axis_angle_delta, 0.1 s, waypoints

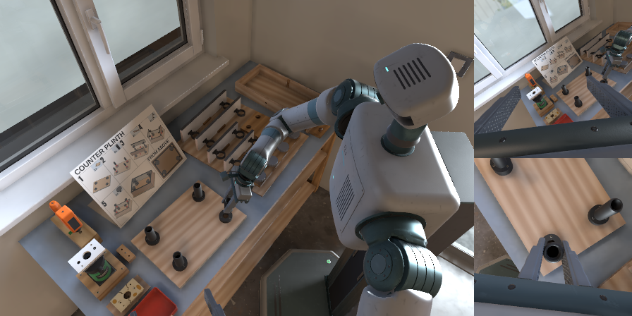R 444 -157 107, 36 8 -93, 21 -98 0, 31. L 506 322 546, 44 -80 -41, -90 -39 -21, 128. Base. Camera 383 482 1205, 2 -62 -78, -100 -4 0

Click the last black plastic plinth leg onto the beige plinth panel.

right position: 1.0 0.3 -2.0; rotation: 0.76 -0.65 0.03 0.3; gripper: 0.1
left position: -0.1 -0.1 0.1; rotation: 0.26 -0.90 -0.34 0.1
base: 0.0 0.0 0.0
